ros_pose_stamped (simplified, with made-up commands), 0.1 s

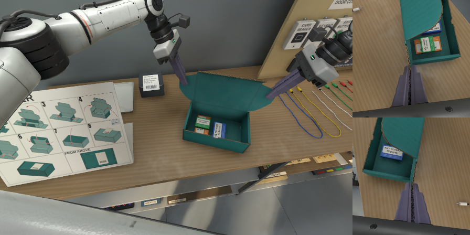R 590 -247 180, 2 42 -91, 100 -4 0, 2. L 614 63 179, -3 -42 -91, -100 8 0, 2. Base. Head 10 52. Camera 144 13 554, 61 11 -79, 17 -98 0
right_pose: {position: {x: 0.5898, y: -0.2468, z: 0.1800}, orientation: {x: -0.705, y: -0.676, z: -0.156, w: 0.148}}
right_gripper: {position: 0.0018}
left_pose: {position: {x: 0.6139, y: 0.0633, z: 0.1790}, orientation: {x: 0.662, y: -0.718, z: 0.147, w: 0.157}}
left_gripper: {position: 0.0019}
base: {forward: 0.0000, left: 0.0000, turn_left: 0.000}
head: {pan: 0.174, tilt: 0.908}

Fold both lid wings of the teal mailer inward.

right_pose: {position: {x: 0.5839, y: -0.2456, z: 0.1800}, orientation: {x: -0.751, y: -0.625, z: -0.162, w: 0.139}}
right_gripper: {position: 0.0000}
left_pose: {position: {x: 0.6092, y: 0.0636, z: 0.1790}, orientation: {x: 0.704, y: -0.677, z: 0.156, w: 0.147}}
left_gripper: {position: 0.0004}
base: {forward: -0.0002, left: 0.0001, turn_left: 0.000}
head: {pan: 0.172, tilt: 0.906}
